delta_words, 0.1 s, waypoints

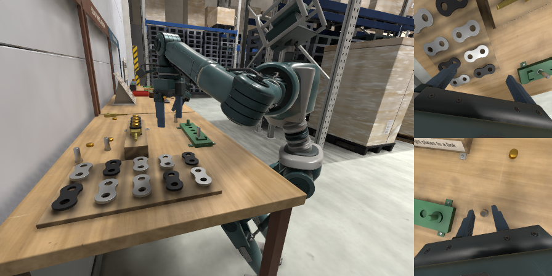R -182 229 1137, -37 86 -34, -68 -1 73, 38. L -109 145 581, 1 100 1, 28 -1 96, 110. Base. Camera 307, 1 33 94, 100 -4 0

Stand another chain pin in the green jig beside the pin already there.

R right 1 down 22 near 1 L right 0 tipaway 0 B500500500
